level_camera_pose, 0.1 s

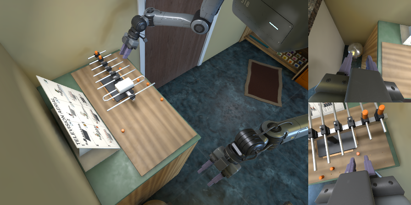R -152 853 882, -46 84 -30, -55 0 83, 28. L 224 760 162, -53 77 -36, -57 0 82, 44. Base. Camera 967, 3 84 54, 100 -4 0
R462713471454584470445500583028 L556690290447577464443500582044 B500500500

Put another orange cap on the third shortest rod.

R462721469451579464440500580028 L556690291
